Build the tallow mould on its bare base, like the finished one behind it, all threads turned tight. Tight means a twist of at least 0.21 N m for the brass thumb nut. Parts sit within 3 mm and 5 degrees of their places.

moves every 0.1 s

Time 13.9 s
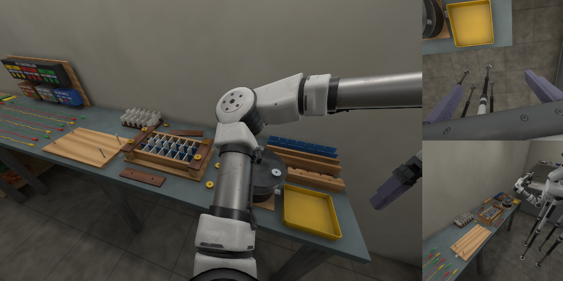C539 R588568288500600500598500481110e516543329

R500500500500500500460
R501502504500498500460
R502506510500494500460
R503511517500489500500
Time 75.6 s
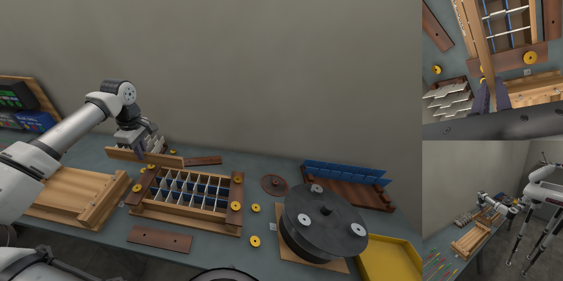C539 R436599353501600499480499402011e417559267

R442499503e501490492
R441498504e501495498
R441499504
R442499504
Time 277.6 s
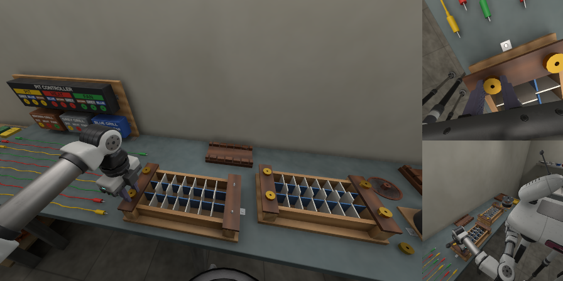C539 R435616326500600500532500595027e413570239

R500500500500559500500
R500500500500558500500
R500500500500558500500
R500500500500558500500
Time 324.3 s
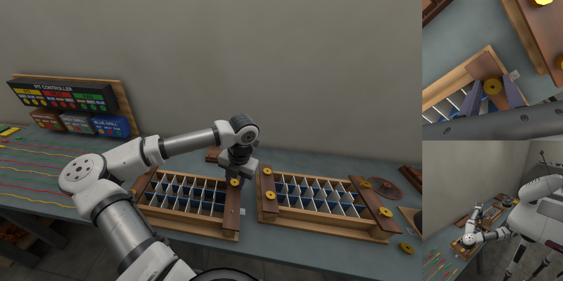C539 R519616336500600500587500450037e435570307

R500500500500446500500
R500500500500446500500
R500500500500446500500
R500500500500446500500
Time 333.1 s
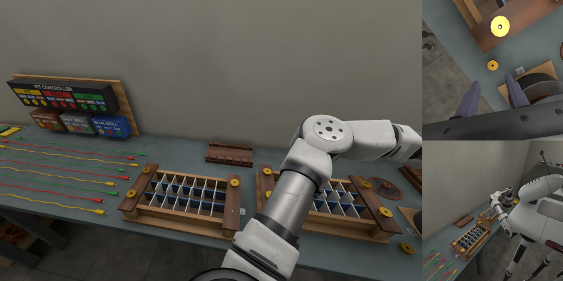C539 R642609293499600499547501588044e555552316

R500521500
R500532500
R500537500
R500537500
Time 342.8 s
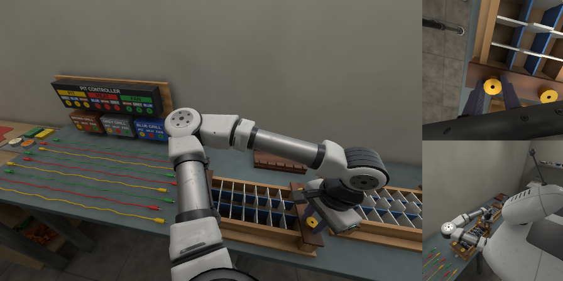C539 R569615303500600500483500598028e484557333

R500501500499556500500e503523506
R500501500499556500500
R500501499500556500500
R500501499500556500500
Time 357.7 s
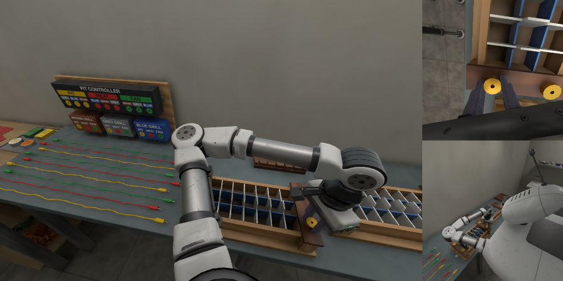C539 R569615303500600499483501599027e486570336

R499500500500559500500
R499500500500559500500
R499500500500559500500e500496499
R499500500500559500500e497492499
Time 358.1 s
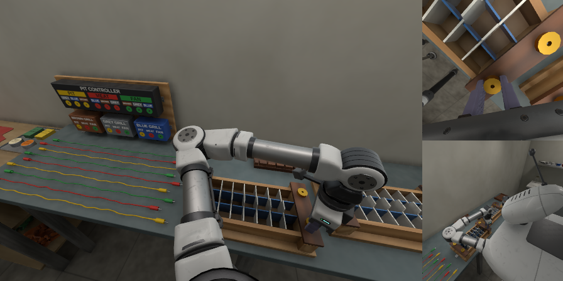C539 R569616303500600499562500579027e486570336

R499500500500558500500
R499500500500558500500e501502500
R499500500500559500500e500496499
R499500500500559500500
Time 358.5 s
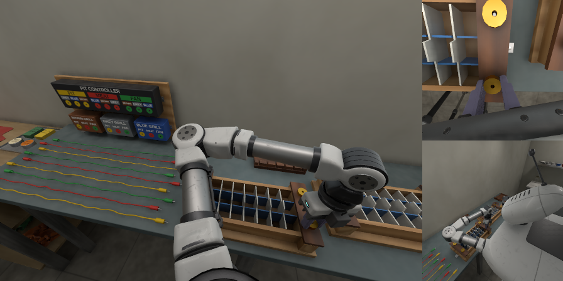C539 R569615302500600500600500496027e486569336

R499500500500558500500e499500500
R499500500500558500500e499495499
R499500500500558500500
R499500500500559500500e498501500
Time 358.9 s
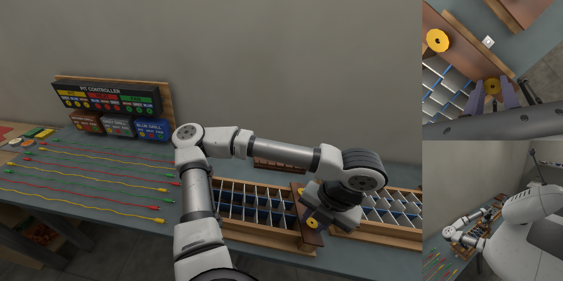C539 R569616303500600500572500430027e486570336

R499500500500559500500e498496499
R499500500500558500500
R499500500500554500500
R499500500500535500500
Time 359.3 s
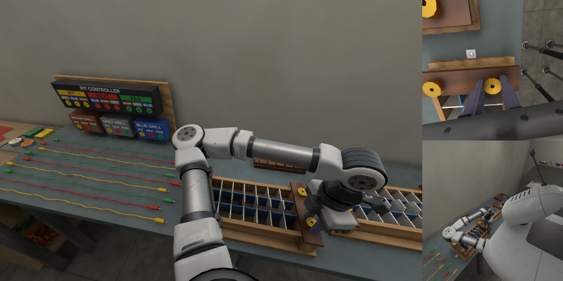C539 R569615303500600500488500401027e486571336

R500500500500514500500
hold
hold
R499500500500500500510
hold
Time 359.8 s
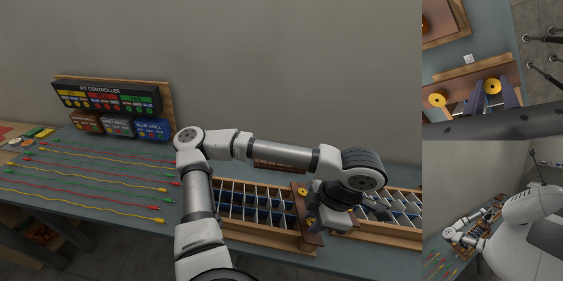C539 R569615303500600500475500403027e487572336

hold
hold
hold
hold
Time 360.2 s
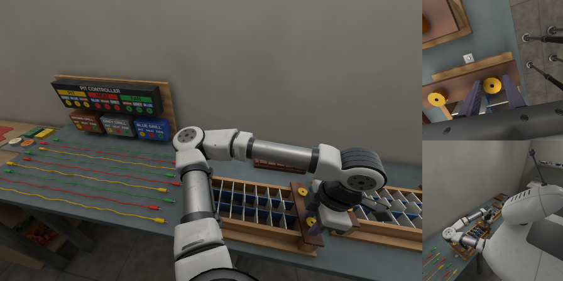C539 R569615303500600500475500403037e487572336

R501500500500496500500
R500500500500477500500
R500500500500456500500
R500500500500444500500
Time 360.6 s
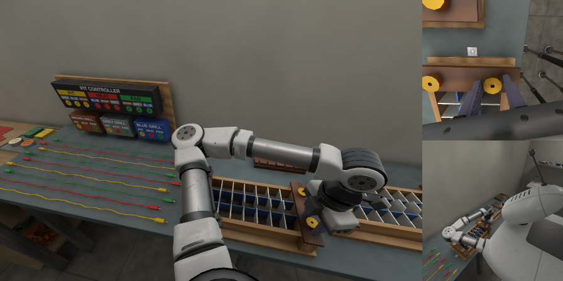C539 R569615303500600500507500400037e486570336

R500500500500442500500
R500500500500441500500
R500500500500441500500
R500500500500442500500
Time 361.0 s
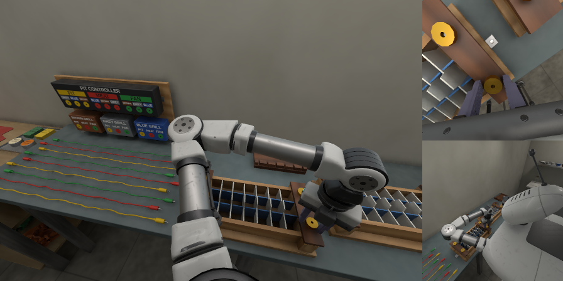C539 R569615303500600500579500438037e485562335

R500500500499442500500
R500500501500442500500
R500500500500442500500
R500500500500442500500
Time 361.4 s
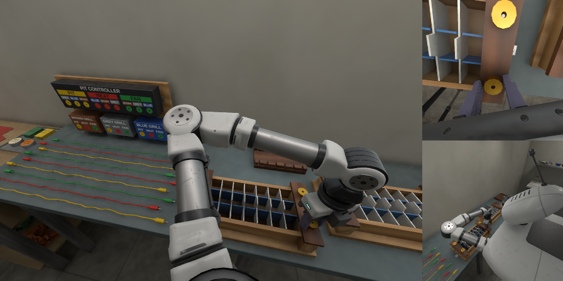C539 R569615303500600500596500527037e484554332

R500500500500441499500e498487495
R500500500500441500500e499496499
R500500500500442500500e499497499
R500500500500442500500e500501500
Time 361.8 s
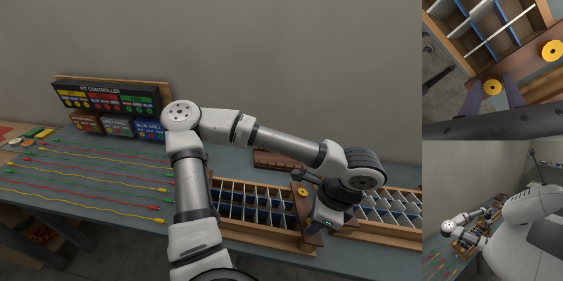C539 R569616303500600499553501585037e484551331

R500500500500442500500e499498499
R500500500500442500500e500504501
R500500500500442500500e500498499
R500500500500442500500e500501500
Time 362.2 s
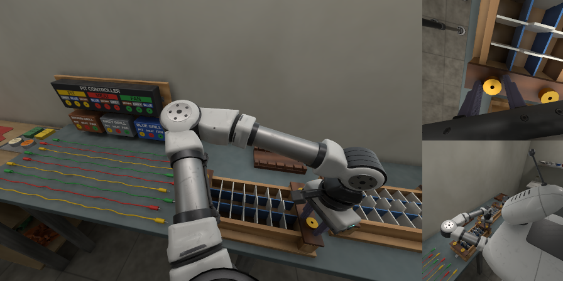C539 R569616303500600499463501593037e483551331

R500499500501441500500e500499500
R500500500500441500500e501498499
R500500500500442500500e501500500
R500500500500442500500e502501500
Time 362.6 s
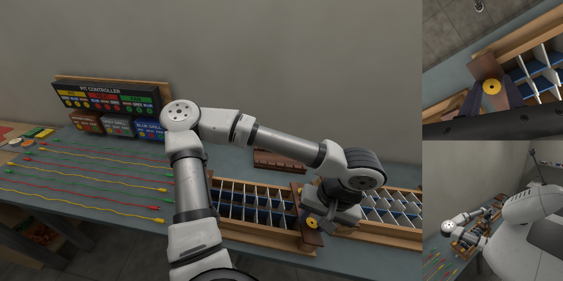C539 R569616303500600500406500535037e483550331

R500500500500442500500e501506502
R500500500500441500500
R500500500500445500500e500495498
R500500500500465500500
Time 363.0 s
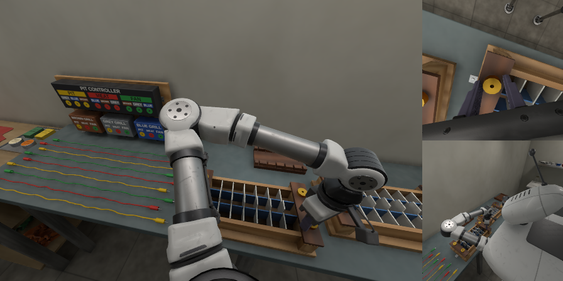C539 R569615303500600500409500458037e483549331

R500500500500486500500
hold
hold
R500500500500501500463
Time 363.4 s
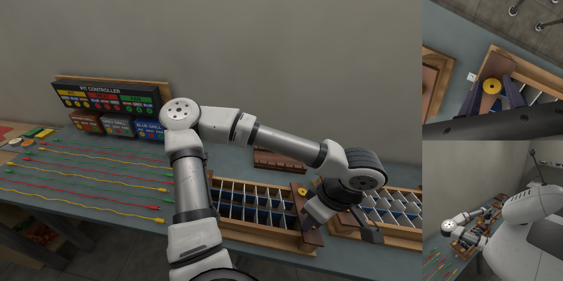C539 R569615303500600500412500453037e483549331

hold
hold
hold
hold
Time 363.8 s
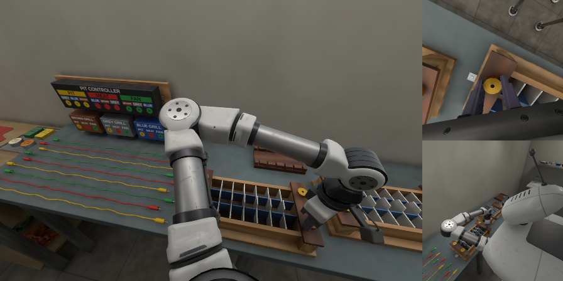C539 R569615303500600500411500454028e483549331

hold
R500500500500504500500
R500500499500523500500e501513505
R500500499500544500500
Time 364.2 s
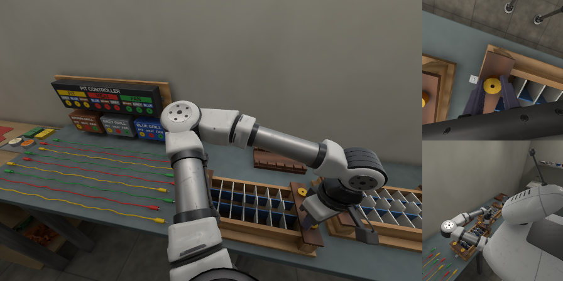C539 R569615303500600500406500465027e483551331

R500500499500556500500
R499500499500559500500
R499500499500559500500
R499500499500559500500e503521505
